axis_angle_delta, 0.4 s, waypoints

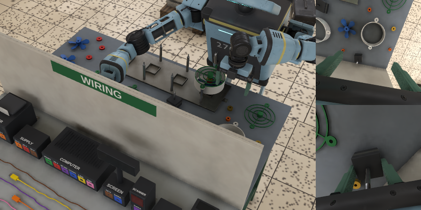R 634 -403 37, 0 -1 -100, 68 73 -1, 56. L 478 122 364, 0 0 -100, 0 100 0, 110. Base. Camera 1595 431 1445, -59 -34 -73, -51 86 1

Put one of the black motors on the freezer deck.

right position: -8.2 -3.2 7.9; rotation: 0.02 0.02 -1.00 9.2; gripper: 4.4
left position: 7.3 -1.6 -10.3; rotation: 0.01 -0.48 0.88 5.7; gripper: 7.8
base: 0.0 0.0 0.0
